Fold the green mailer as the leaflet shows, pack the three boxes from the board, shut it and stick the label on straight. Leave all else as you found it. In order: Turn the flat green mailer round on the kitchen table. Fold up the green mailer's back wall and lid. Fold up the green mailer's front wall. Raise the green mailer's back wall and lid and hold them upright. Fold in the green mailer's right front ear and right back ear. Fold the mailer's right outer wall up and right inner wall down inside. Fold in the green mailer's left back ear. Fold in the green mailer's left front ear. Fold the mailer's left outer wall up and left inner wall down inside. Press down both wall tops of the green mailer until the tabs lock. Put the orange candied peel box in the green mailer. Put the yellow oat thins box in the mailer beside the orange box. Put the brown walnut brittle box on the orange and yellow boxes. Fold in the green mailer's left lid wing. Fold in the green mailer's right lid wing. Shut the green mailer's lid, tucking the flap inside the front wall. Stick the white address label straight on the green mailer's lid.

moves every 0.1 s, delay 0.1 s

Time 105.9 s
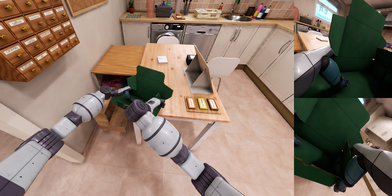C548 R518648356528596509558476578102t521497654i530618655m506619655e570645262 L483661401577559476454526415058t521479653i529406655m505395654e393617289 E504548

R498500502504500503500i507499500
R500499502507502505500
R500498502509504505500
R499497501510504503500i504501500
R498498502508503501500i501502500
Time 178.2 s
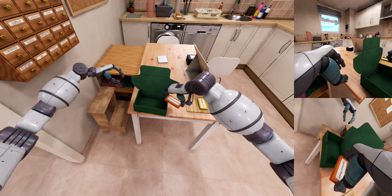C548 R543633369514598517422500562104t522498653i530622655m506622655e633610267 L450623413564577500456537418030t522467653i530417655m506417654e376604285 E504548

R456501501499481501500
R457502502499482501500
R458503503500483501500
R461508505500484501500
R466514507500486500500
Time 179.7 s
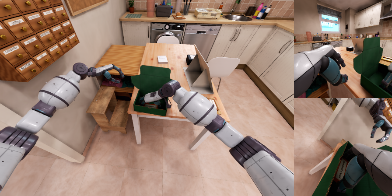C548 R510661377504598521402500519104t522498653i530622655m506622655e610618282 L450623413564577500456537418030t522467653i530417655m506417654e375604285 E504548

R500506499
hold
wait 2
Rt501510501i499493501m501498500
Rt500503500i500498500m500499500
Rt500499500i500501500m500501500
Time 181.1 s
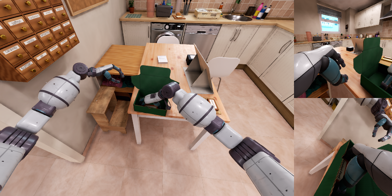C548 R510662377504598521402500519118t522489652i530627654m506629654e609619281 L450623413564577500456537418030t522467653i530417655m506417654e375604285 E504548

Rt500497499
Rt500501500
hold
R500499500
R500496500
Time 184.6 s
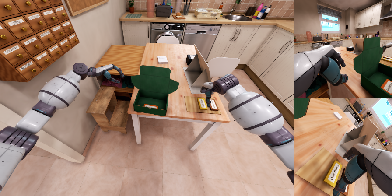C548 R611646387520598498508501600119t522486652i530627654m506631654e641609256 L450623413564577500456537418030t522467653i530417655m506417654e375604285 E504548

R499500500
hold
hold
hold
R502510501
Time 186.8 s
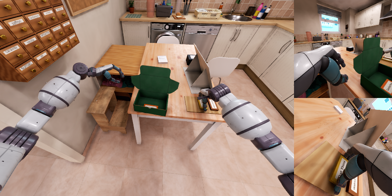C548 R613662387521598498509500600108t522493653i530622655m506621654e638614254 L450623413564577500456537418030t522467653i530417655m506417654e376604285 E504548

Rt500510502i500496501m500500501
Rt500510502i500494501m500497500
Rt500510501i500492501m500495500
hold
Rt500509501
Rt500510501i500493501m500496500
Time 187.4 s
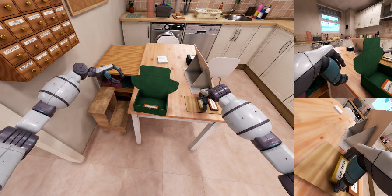C548 R613662387521598498509500600104t522496654i530620655m506621654e638614254 L450623413564577500456537418030t522467653i530417655m506417654e376604285 E504548

Ri500493501
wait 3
R500493500
R500485500
R500482500
R500484499t500511502i500492501m500496501
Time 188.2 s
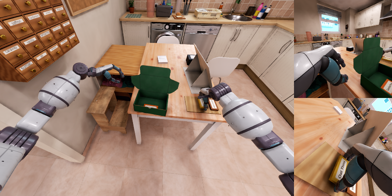C548 R613658387521598498509500600103t521497654i530620655m506620654e639612254 L450623413564577500456537418030t522467653i530417655m506417654e376604285 E504548

R500490500
hold
hold
hold
R493488494500492500500
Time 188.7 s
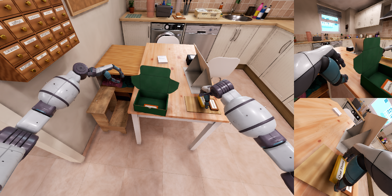C548 R613654387521598498509500600100t521498654i530621655m506616655e639612255 L450623413564577500456537418030t522467653i530417655m506417654e376604285 E504548

R485477488500484500500e518484492
R481472486500481501500t502510501i499490501
R478474486500482501500
R470478486500483501500
R461484486499483501500
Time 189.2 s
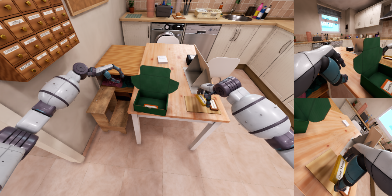C548 R605644382521598504484500599100t522498654i530621655m506616655e646605252 L450623413564577500456537418030t522467653i530417655m506417654e375604285 E504548

R454487485499484500500
R449489485500485500500
R446490485500485501500
R447490485499485501500
R448490487499485501500
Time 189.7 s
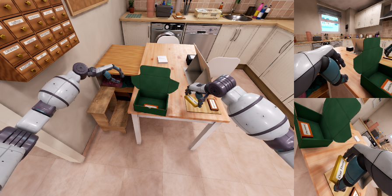C548 R577636374519598510453500588100t522498654i530620655m506616655e644606255 L450623413564577500456537418030t522467653i530417655m506417654e375604285 E504548

R448492489499485501500
R451494496500485501500
R454496503500483501500
R457499511500482500500
R459500517500482500500
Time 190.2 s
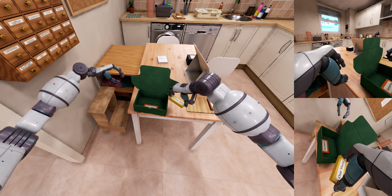C548 R551633371515598515429500570100t522498654i530620655m506616655e635609267 L450623413564577500456537418030t522467653i530417655m506417654e375604285 E504548

R460501519500482501500
R460501519500481501500
R460502518500481501500
R461502518500482500500
R465507517500484500500
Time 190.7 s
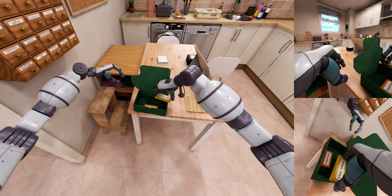C548 R528634381509598519409500541100t522498654i530620655m506616655e620608284 L450623413564577500456537418030t522467653i530417655m506417654e375604285 E504548

R469514516500486501500
R474522514500489501500
R480526513501492500500
R488528510501495500500t500510501
R495529508
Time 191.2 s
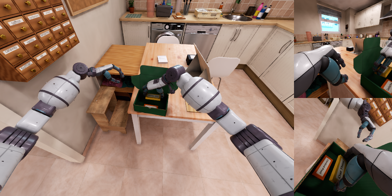C548 R513644389505598520402500521100t522498654i530621655m506616655e607610292 L450623413564577500456537418030t522467653i530417655m506417654e375604285 E504548

R499529506
R500527504
R501523502
R501518502
R500513501e499501499
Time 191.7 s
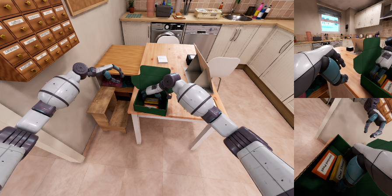C548 R513658392504598520402500520100t522498654i530620655m506616655e604614290 L450623413564577500456537418030t522467653i530417655m506417654e375604285 E504548

R500511500
R501506500
hold
hold
R500505500499500499500
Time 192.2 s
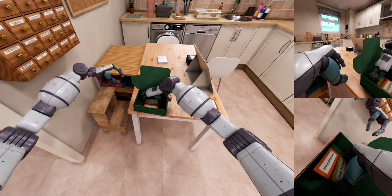C548 R513661392503598521402499519101t522497654i530620654m505616655e604615290 L450623413564577500456537418030t522467653i530417655m506417654e376604285 E504548

Rt500508501i499493501
R501504500t500503500i500498500
Rt500500501i500501500
Rt500499500m500501500
Rm500502500
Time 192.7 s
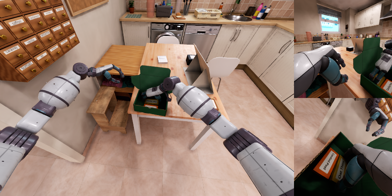C548 R513661392503598521402498519104t521495654i530622654m505616655e605615290 L450623413564577500456537418030t522467653i530417655m506417654e376604285 E504548

R500503500t500499500i500501500
Rt500497500i500503500m500505500
Rt500494499i500502501m500511500
Rt500493498i500506499m501514500
Rm501514499
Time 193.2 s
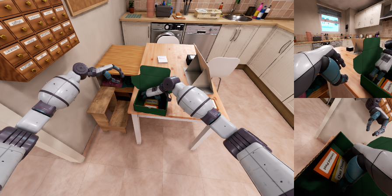C548 R513662392503598521402499519114t521491653i530626655m505624654e604615290 L450623413564577500456537418030t522467653i530417655m506417654e375604285 E504548

Rm500506500
Rm500500501
Rm500497501
hold
hold
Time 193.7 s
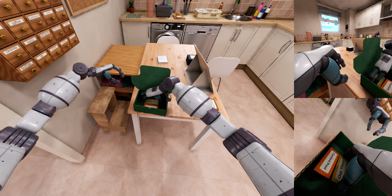C548 R513662392504598521402500519119t521487652i530630653m506631655e604615290 L450623413564577500456537418030t522467653i530417655m506417654e376604285 E504548

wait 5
R500499500
R500497500
R500492499
R500482498
R500471496
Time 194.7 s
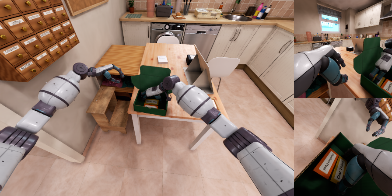C548 R513658391504598521402500520119t521487652i530630653m506631655e605614290 L450623413564577500456537418030t522467653i530417655m506417654e376604285 E504548

R500463494
R503460492500502500500
R510460489499505500500
R518463485499507500500
R525472482500510500500
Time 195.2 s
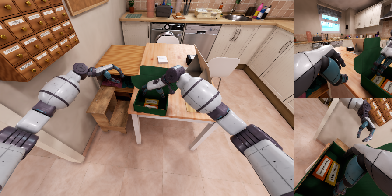C548 R517637386506598520403500526119t521487652i530630653m506631655e613608290 L450623413564576500456537418030t522467653i530417655m506417654e376604285 E504548

R531482481500514500500
R536491481499516500500
R538497480499518500500
R540499480500518500500
R540500480500518500500
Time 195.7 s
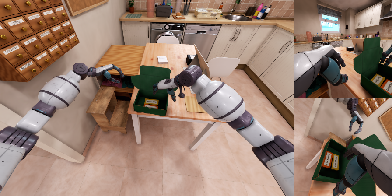C548 R537632376511598518416500554119t521487652i530630653m506631655e629608275 L450623413564577500456537418030t522467653i530417655m506417654e376604285 E504548

R540499481499519500500
R540499482499518500500
R542500486500517499500
R545502491500517499500
R548503500499515499500
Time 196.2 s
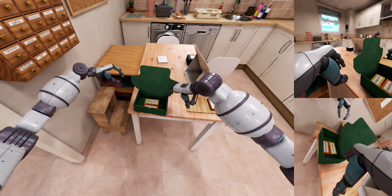C548 R560632367516598513439499579119t521487652i530630653m506631655e642606259 L450623413564577500456537418030t522467653i530417655m506417654e376604285 E504548

R551504506499514500500
R553504509500514500500e518487483
R554505510500514499500
R554504511500513499500
R554504510500513500500
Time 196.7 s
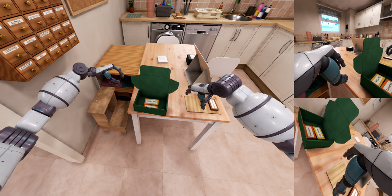C548 R589633372519598508461500592119t521487652i530630653m506631655e650600249 L450623413564577500456537418030t522467653i530417655m506417654e375604285 E504548

R553504510500513500500
R553505510500514499500
R552505511501514499500
R550508512500513501500
R543512514500513504500
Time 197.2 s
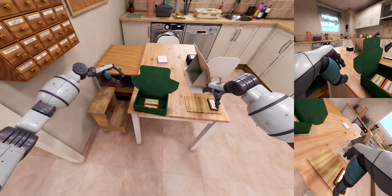C548 R618636377519598503486500599119t521487652i530630653m506631655e654597245 L450623413564577500456537418030t522467653i530417655m506417654e375604285 E504548

R535518516500513507500
R530522518500513508500
R526521518500512508500
R515513512501507506500
R505505504
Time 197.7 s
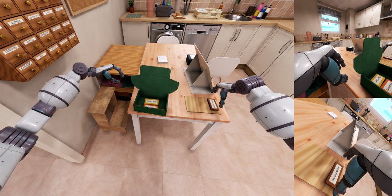C548 R632646385505600499507500600119t521487652i530630653m506631655e650601247 L450623413564577500456537418030t522467653i530417655m506417654e375604285 E504548

hold
R498500499500500499500
R499500500
hold
hold
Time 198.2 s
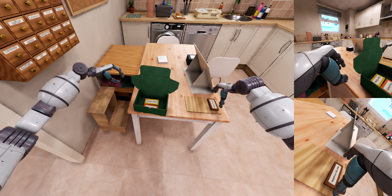C548 R632646386505600499507500600119t521487652i530630653m506631655e650601248 L450623413564577500456537418030t522467653i530417655m506417654e375604285 E504548

hold
hold
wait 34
R500510500500501500500
R499520499
R499523499500501500500
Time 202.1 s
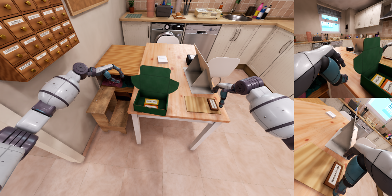C548 R632649386505600499508500600119t521487652i530630653m506631655e649603247 L450623413564577500456537418030t522467653i530417655m506417654e375604285 E504548

R500518500
R500516500
R500515499
R500514500e498502498
R500513500e498501499
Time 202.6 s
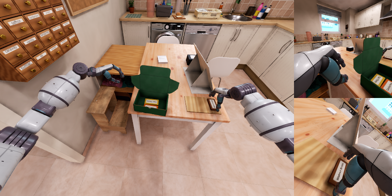C548 R632659385505600499509500600119t521487652i530630653m506631655e648606246 L450623413564577500456537418030t522467653i530417655m506417654e375604285 E504548

R500508500
hold
hold
hold
hold
hold
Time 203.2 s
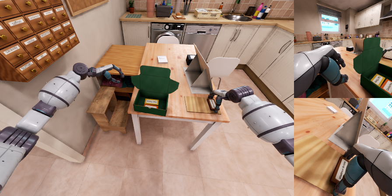C548 R632662385505600499509500600119t521487652i530630653m506631655e647606246 L450623413564577500456537418030t522467653i530417655m506417654e376604285 E504548

Rt500508502i500492502m500497500
Rt500510502i500489502m500493500
Rt500509501i500487501m500490500
Rt500505500i500495500m500489500
Rt500501500i499500500m500501500
Rt500506502i499499501m500503500
